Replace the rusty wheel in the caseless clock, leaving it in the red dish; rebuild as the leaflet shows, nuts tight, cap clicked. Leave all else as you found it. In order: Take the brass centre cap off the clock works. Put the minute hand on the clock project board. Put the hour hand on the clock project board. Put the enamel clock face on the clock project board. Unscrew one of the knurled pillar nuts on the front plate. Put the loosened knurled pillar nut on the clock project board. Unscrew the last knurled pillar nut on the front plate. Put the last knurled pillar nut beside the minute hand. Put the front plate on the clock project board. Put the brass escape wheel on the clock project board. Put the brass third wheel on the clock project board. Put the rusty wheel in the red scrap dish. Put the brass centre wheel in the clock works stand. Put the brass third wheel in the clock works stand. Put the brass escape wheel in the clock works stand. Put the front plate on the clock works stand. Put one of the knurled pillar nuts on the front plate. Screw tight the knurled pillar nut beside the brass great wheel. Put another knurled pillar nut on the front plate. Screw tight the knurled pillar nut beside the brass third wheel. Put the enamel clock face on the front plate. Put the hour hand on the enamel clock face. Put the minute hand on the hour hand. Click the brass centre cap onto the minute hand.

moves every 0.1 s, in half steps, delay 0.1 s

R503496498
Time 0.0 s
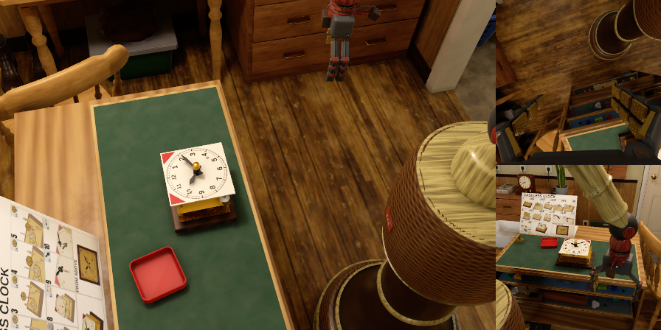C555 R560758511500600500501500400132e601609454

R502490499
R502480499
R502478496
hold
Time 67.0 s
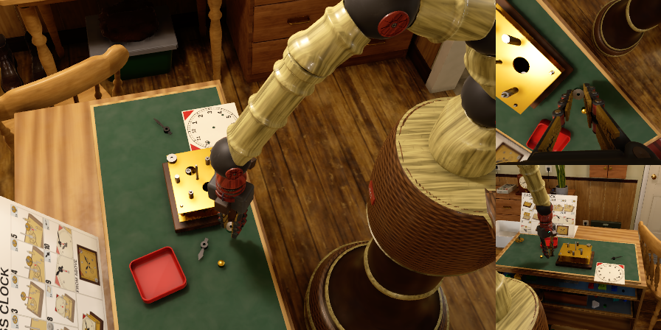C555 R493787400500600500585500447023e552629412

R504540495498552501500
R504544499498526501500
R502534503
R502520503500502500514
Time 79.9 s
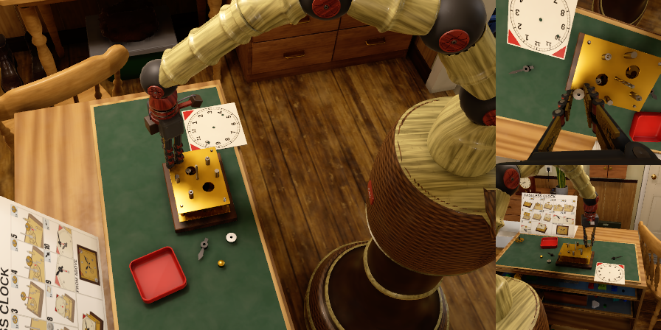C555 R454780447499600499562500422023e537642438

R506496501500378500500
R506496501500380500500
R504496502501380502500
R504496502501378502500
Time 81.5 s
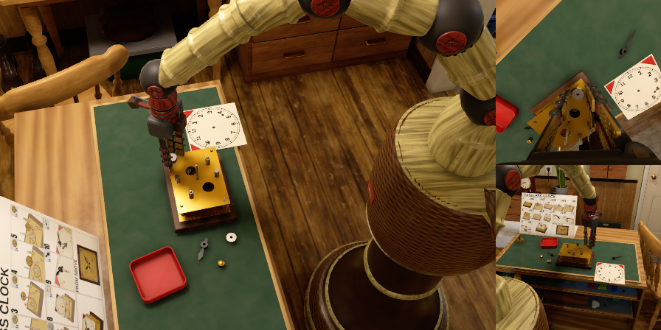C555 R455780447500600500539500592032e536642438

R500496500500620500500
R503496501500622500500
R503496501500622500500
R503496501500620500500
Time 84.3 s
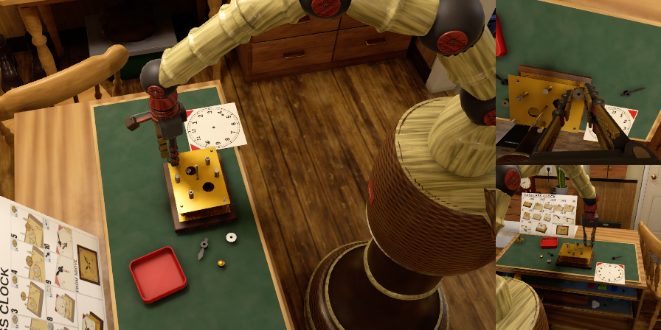C555 R455780446499600500445500584024e536642438

R503496501500378500500
R503496501500378500490
R503496501500378500500
R503496501498378501500
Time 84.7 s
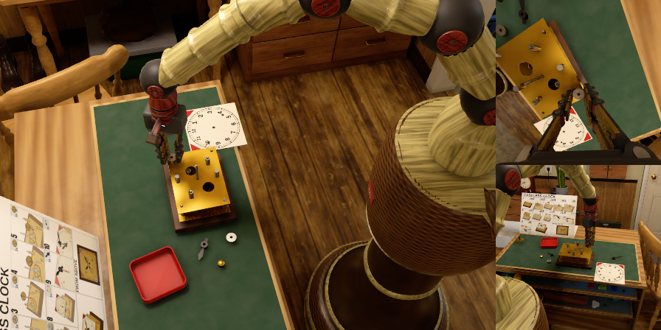C555 R455780447500600500400500510023e536642438

R503496501498380501500
R503496501500380500500
R504496499501378502500
R506496501501378502500
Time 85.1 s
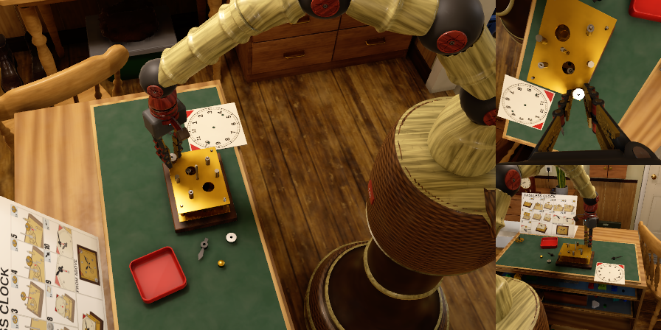C555 R454780447500600500430500429023e536642438

R506496501500378500500
R506496501499378498500
R506496501500378500500
R506496501500380500500
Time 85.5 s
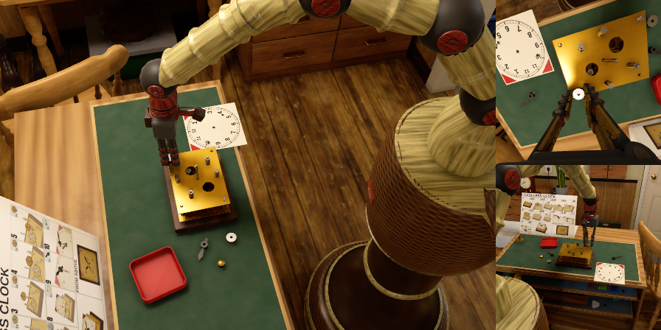C555 R454780447499600500512500401023e536641438

R506496501500380500500
R506496501502378499500
R504496502502378499500
R504496502500378500500
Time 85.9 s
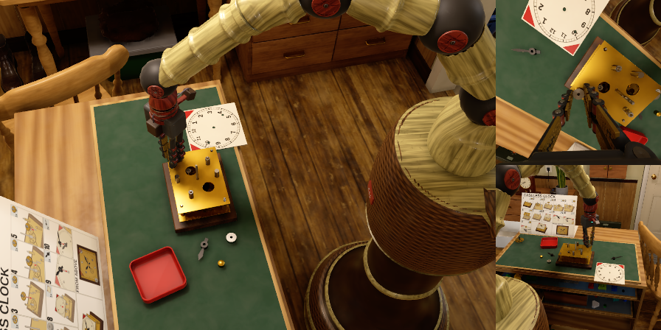C555 R454780446499600499585501447023e536641438

R504496502500378500500
R504496502500378500500
R504496502501380502500
R504496502501380502510
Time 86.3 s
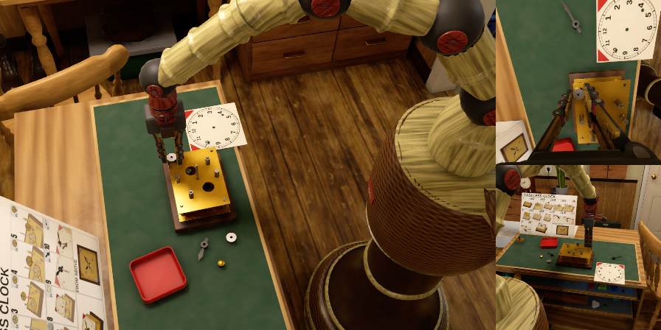C555 R454780446500600499595501532023e536642438

R504496502501378502509
R504496502500394500500
R504496502500478500500
R502496503500568500500
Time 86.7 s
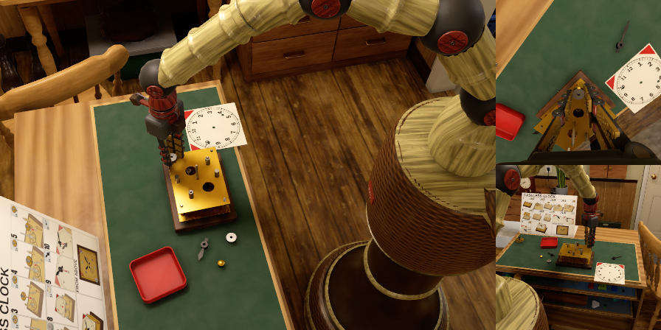C555 R454780446500600500546500589025e536642438

R501496502501612502500
R501496502500620500500
R503496501500622500500
R503496501500622500500
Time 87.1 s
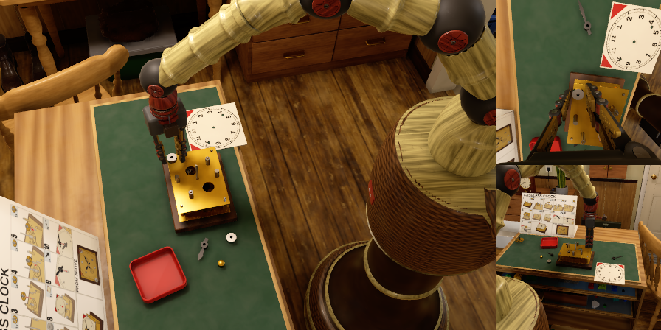C555 R454780447500600499595501530032e536642438

R503496501500622500500
R503496501500622500500
R501496502500620500500
R503496501500620500500
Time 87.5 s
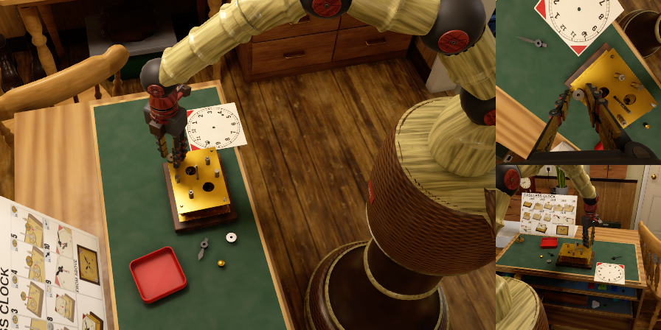C555 R455780447499600500583500444032e536642438

R503496501500622500500
R503496501500622500500
R503496501499620498500
R503496501499620498500
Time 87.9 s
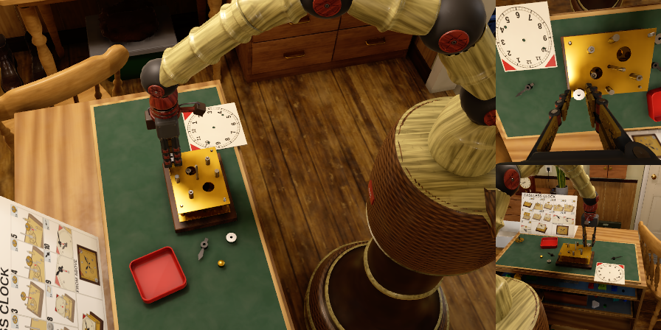C555 R455780447499600500509500400032e536641438

R503498501500622500500
R503498501500622500500
R503496501500622500500
R503496501500622500500
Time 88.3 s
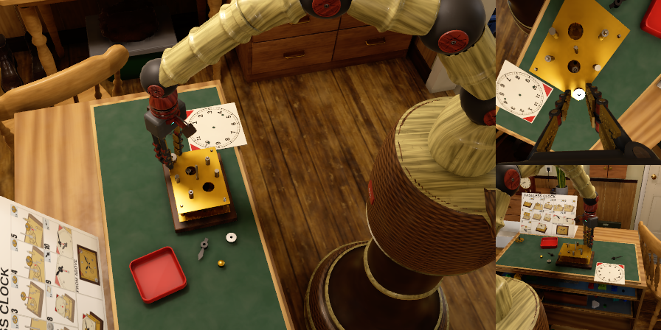C555 R455780447499600500428499431032e536642438

R502496499500620500500
R503496498500620500500
R503496501500620500500
R503498501500622500500
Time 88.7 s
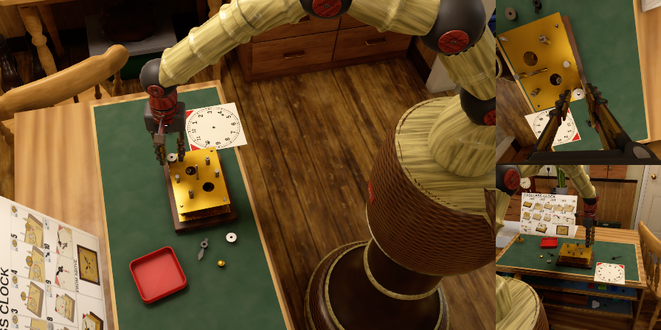C555 R455780447499600500401499512032e536642438

R503498501500622500500
R502496499500622500484
R503496501500620500500
R503496501500612500500
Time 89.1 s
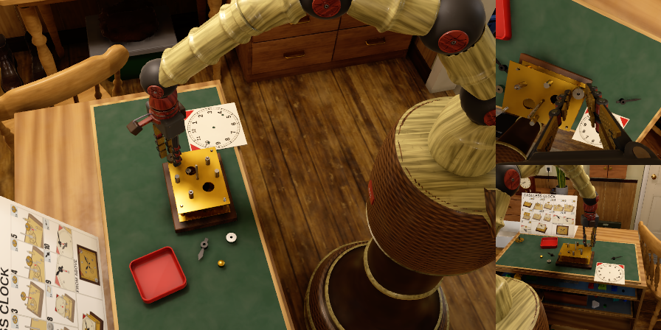C555 R455780447500600500448500585032e536642438

R503496501500572500500
R502496499500528500500
hold
hold
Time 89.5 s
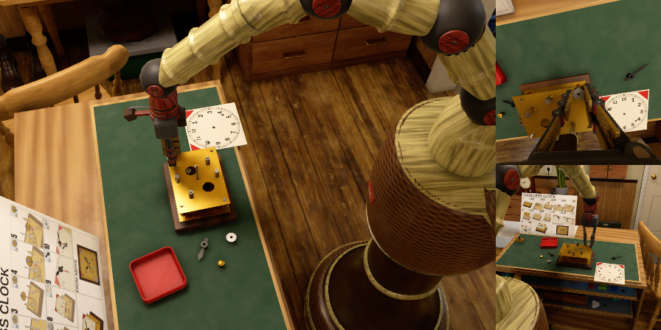C555 R455780446500600499488500599024e536642438

hold
Re487500502
R501496502500500500490
hold
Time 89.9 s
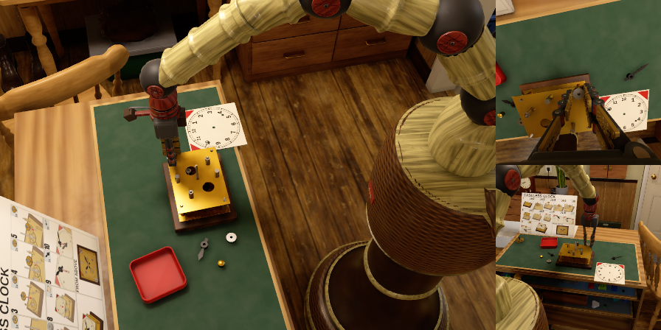C555 R455780446500600500488500599023e536641438

hold
R501496502499450503500
R502496503499400503500
R502496503501380502500
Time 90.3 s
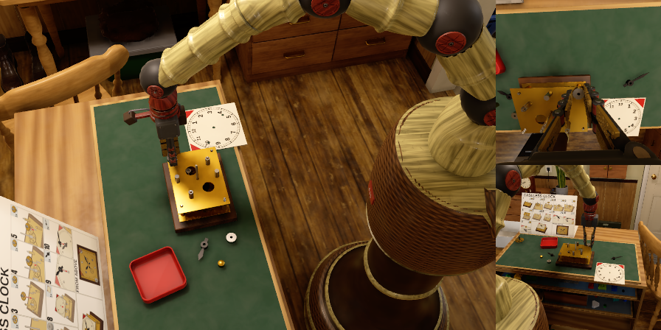C555 R455780446500600499465500594023e536641438

R503496501500380500500
R503496501500378500500
R503496501498378501500
R503496501498378501500
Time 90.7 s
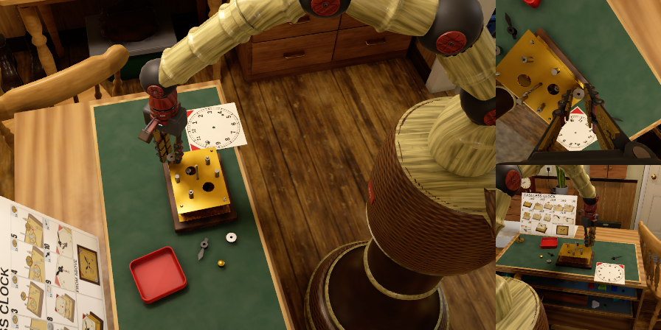C555 R455780447500600500405500531023e536641438

R503496501500378500500
R503496501501378502500
R504496499501380502500
R504496499500380500500
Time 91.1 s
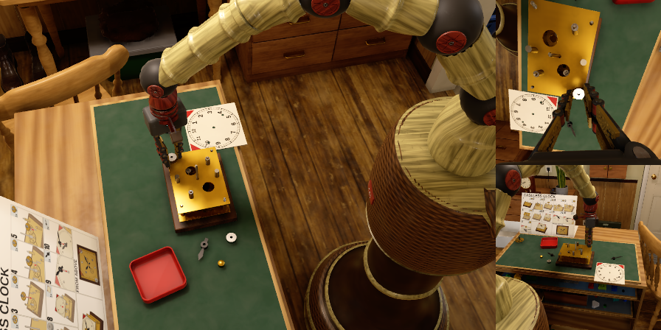C555 R454780447499600500416499446023e536641438

R504496499499378498500
R506496501499378498500
R506496501500378500500
R506496501500380500500
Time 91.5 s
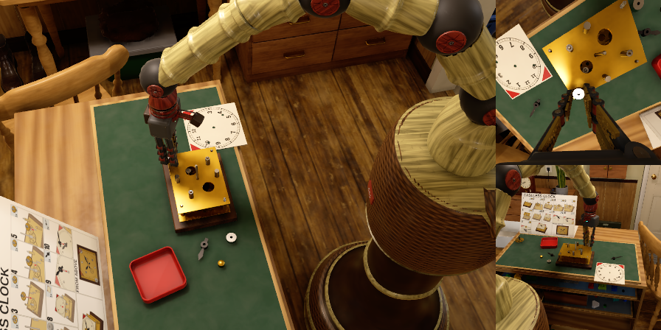C555 R454780447499600500489500401023e536641438

R506496501500380500500
R506496501500378500500
R506496501500378500500
R506496501502378499500
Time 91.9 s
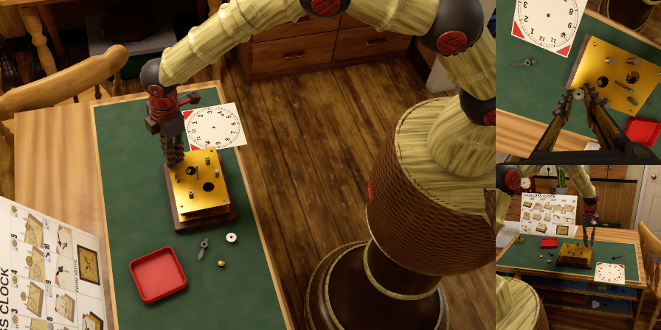C555 R454780446499600499571500429023e536641438

R506496501502378499500
R504496502500378500500
R505496504500380500500
R505496504501380502500
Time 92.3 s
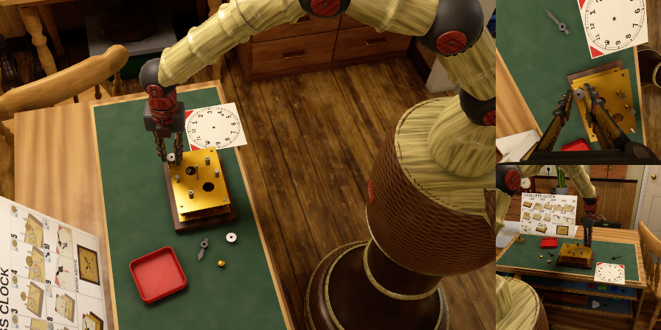C555 R454780446499600499599501510023e536641438

R504496502501378502510
R504496502501378502509
R504496502500394500500
R504496502500478500500
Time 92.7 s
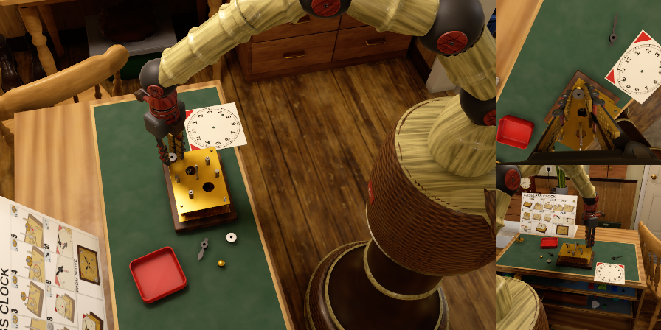C555 R454779446499600500555501583026e536641438

R501496502500568500500
R501498502500612500500
R501498502500622500500
R503498501500622500500
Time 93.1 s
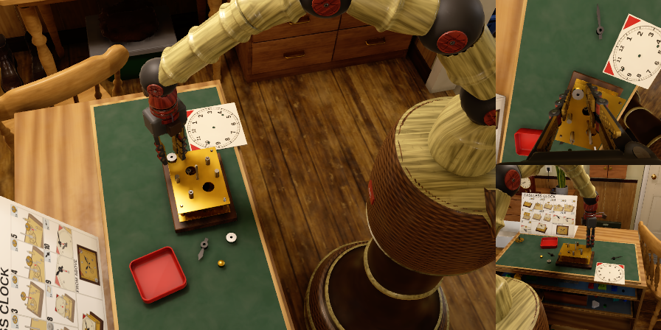C555 R454780447500600499586501550032e536641438

R503496501500622500500
R503496501500622500500
R503496501500620500500
R503496501500620500500
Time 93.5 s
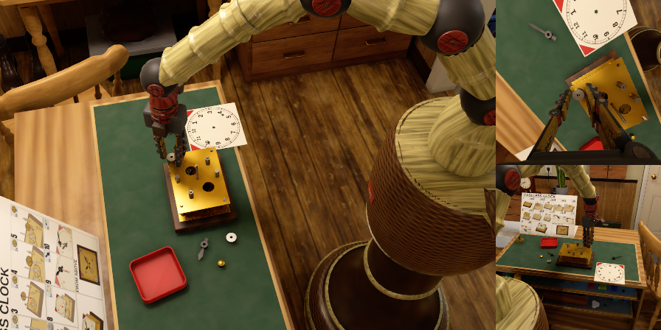C555 R454779447499600499593501464032e536641438

R503496501500622500500
R503496501499622498500
R503496501499620498500
R501496502500620500500
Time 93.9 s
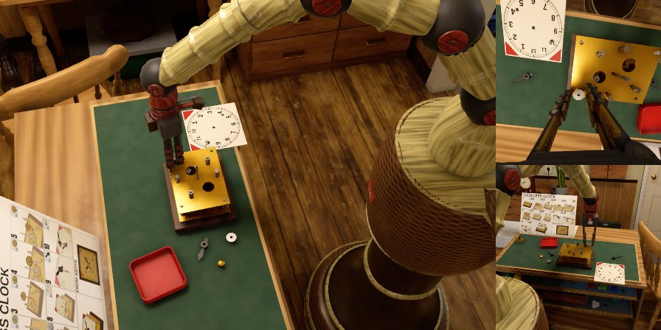C555 R455779447499600499530500405032e536641438

R503498501500622500500
R504496499500622500500
R504496499500622500500
R503496501500620500500
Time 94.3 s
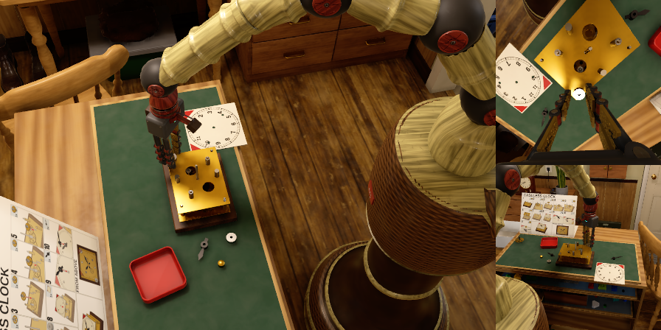C555 R455779447499600500445499417032e536641438

R503498501499620498500
R503496501500622500500
R503496501500622500500
R502496499500620500500
